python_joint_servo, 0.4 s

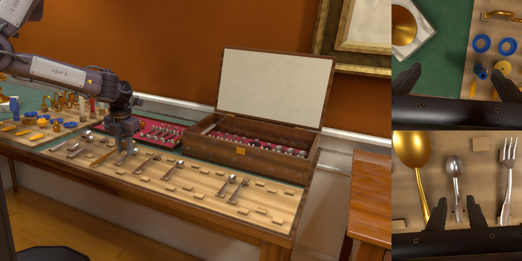R joints -42 -5 25 113 -34 -62 10, 217 -317 45, 12 0 -99, 0 -100 0, 30. L joints -27 -4 18 131 37 -97 -52, 295 362 205, 14 5 -99, 3 -100 -5, 110. Torso joints 918. Base. Camera -554 -937 495, 85 40 -36, 44 -89 5
right.servo_j([-0.726, -0.085, 0.433, 1.966, -0.589, -1.075, 0.178])
right.gripper.move(0.030)
left.servo_j([-0.463, -0.064, 0.309, 2.283, 0.650, -1.694, -0.913])
left.gripper.move(0.110)
torso.move(0.918)
base.move(0.000, 0.000, 0.000)

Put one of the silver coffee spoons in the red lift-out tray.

right.servo_j([-0.720, -0.054, 0.399, 1.911, -0.530, -1.037, 0.159])
right.gripper.move(0.011)
